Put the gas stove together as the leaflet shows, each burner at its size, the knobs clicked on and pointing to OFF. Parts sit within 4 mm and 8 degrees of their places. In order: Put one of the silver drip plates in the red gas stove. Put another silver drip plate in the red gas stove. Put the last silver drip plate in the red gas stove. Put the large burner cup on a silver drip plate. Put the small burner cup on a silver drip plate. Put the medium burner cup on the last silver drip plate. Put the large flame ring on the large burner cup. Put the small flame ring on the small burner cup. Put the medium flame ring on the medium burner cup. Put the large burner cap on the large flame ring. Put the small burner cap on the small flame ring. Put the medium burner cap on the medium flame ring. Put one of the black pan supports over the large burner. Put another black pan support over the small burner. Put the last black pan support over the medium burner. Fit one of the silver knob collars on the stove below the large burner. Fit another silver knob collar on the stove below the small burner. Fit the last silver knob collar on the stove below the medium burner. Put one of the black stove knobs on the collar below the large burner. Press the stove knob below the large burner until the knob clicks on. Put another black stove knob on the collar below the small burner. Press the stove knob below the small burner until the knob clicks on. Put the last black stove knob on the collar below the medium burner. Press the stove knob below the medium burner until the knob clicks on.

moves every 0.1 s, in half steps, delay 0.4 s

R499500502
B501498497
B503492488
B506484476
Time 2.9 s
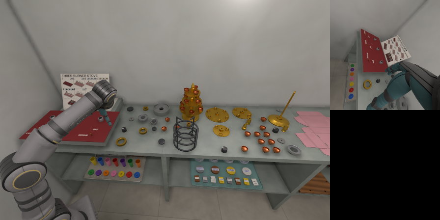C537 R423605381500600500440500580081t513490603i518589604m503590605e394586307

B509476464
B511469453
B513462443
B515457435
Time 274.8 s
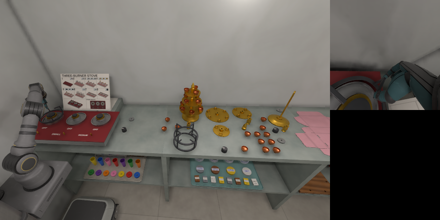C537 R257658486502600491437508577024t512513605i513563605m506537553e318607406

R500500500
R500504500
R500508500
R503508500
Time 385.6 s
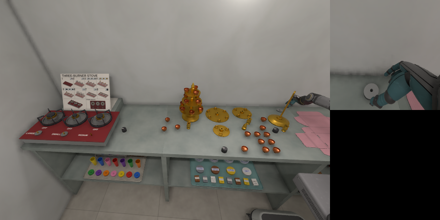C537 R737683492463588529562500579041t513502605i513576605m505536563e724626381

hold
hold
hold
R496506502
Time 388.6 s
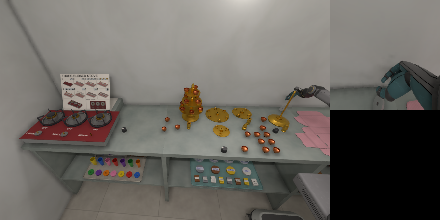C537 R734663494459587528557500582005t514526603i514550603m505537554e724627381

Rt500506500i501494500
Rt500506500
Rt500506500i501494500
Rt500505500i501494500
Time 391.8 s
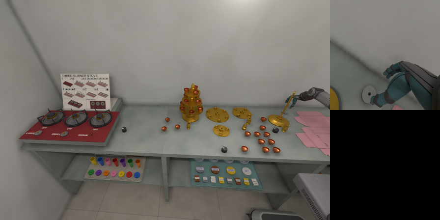C537 R739680489490599506519496598060t513504605i517576605m503576605e726632383

R500518500
R501508498
hold
hold
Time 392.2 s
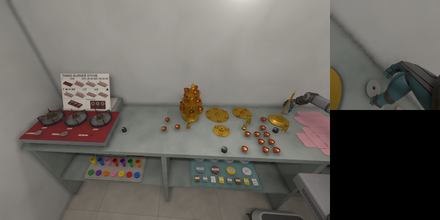C537 R739689488500600505509495599060t513503605i517576605m503576605e725633383

hold
R502508501
R500516503497500500500
R500526503
R499528502497500500500
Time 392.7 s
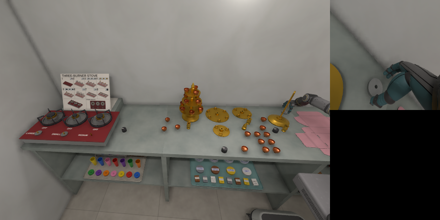C537 R739691488500600504509495599060t513503605i517576605m503576605e725634384

R500524500
R501516498
R501506498
R501504498
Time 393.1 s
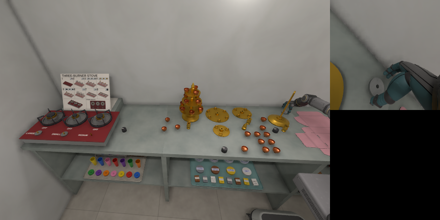C537 R739693489500600503509497600060t513503605i517576605m503576605e725637384

hold
Rt499499500
hold
Rt499501500i500498500m500497500
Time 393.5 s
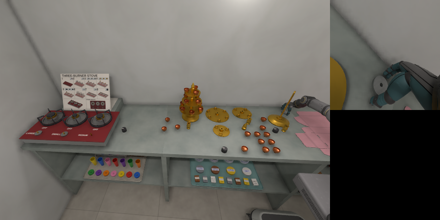C537 R739696489500600503509497600060t513503605i517576605m503576605e725639385

Rt500503500i500495500m500495500
hold
Rt500504500i500495500m500495500
Ri500495500m500495500
Ri500495500m500495500
Rt500504500i500495500m500495500
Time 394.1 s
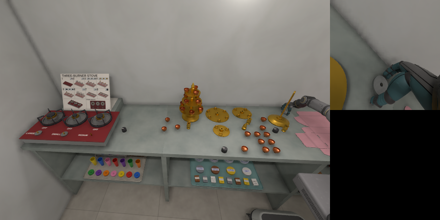C537 R739696488500600503509497600058t513504605i517574605m503574605e725639385

Ri500495500m500495500
Rt500505500i500495500m500495500
Ri500495500m500495500
Ri500495500m500495500
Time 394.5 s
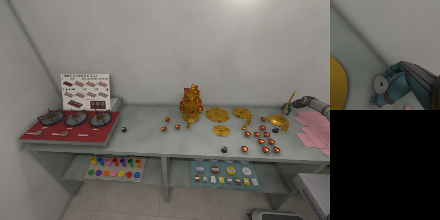C537 R739696488500600502509498600051t513504605i517568605m503568605e725639385

Rt500506500i501495500m500495500
Rt500502500i501495500m500495500
Rt500504500i500498499m500499499
Rt500511500i499495499m500498499
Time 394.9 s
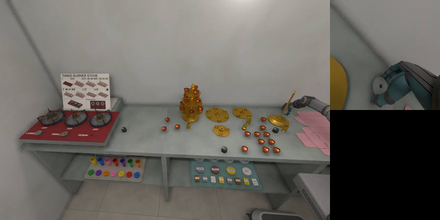C537 R739696488500600502509498600045t513505605i517563605m503562605e725639385

Rt500518499i499492498m500497498
Rt501520499i500491498m500495499
Rt501520498i500490498m500494499
hold
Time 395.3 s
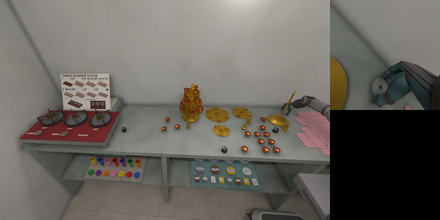C537 R739696488500600503509497600041t513505604i518559605m503559605e725639385

Rm500494498
Ri499490497
hold
R500502503
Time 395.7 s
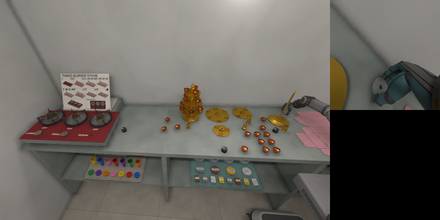C537 R739696488500600502509498600039t513507605i518558605m503558605e725639385

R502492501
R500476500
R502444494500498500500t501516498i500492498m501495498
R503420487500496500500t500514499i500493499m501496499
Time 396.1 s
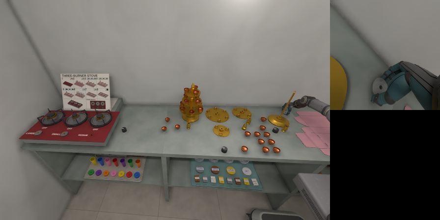C537 R739696488500600502509498600039t513507605i517558605m503558605e725639385

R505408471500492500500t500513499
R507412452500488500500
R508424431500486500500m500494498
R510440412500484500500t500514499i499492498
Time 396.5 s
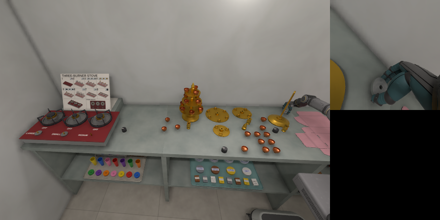C537 R739693488500600502509498600038t513507605i517558605m503558605e725637384

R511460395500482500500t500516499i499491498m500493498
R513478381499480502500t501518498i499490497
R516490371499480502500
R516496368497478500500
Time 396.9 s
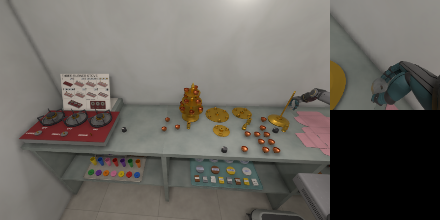C537 R741677481500600503503497600039t513507604i518558606m503559606e727620377

R515500365498478499500
R516500368498478499500
R516502368499480502500
R516500371499482502500
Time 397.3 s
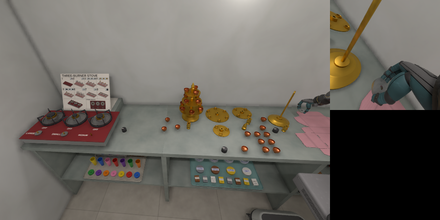C537 R743672461500600504491496600038t513508605i517558605m503559605e731602361

R515502383499484502500
R514500400499488502500
R510500425
R509500446
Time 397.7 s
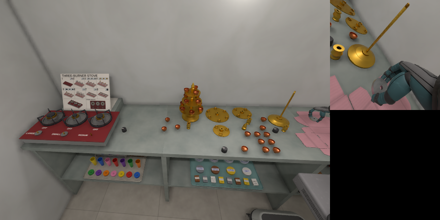C537 R746672437500600504478497598038t513508605i517558605m503559605e732592343

R504500468t500515499i500492498m501494498
R502500484t500513499i500494498m501495498
R502500494
hold
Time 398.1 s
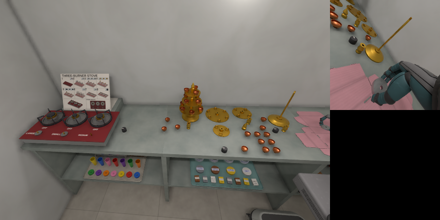C537 R748672418500600503471497596038t513508605i517558605m503559605e726588332

hold
hold
hold
hold
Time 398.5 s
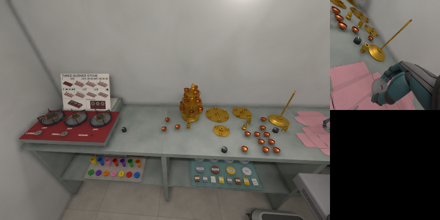C537 R748672413499600503471497596038t513507605i518558605m503559605e723587331

B500501500
B500504500
B500508500
B500513500
B500517500
B500521500
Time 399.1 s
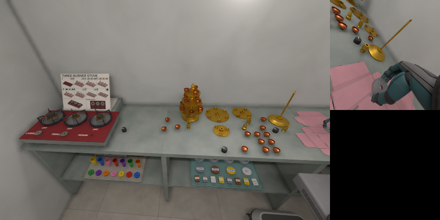C537 R748672413499600503471497596039t513507605i518558605m504559605e723587331

B500526500
B500530500
B500534500
B500538500
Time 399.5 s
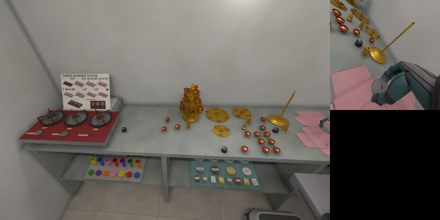C537 R742672414499600503471497596039t513507605i518558605m504559605e718587331

B500542499
B499545499
B499548500
B500552500
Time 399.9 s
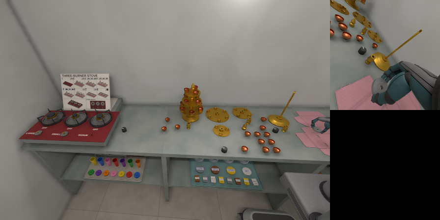C537 R729672415499600503471497596039t513507605i518558605m504559605e706587332

B500555500
B500558500
B500561500
B500564499
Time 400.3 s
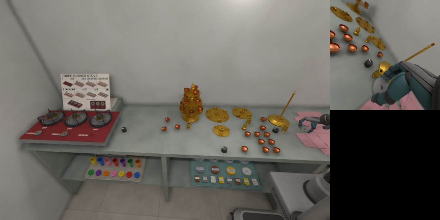C537 R709672417499600503471497596039t513507605i518558605m504559605e687587334

B500566499
B500568500
B499569500
B499571500
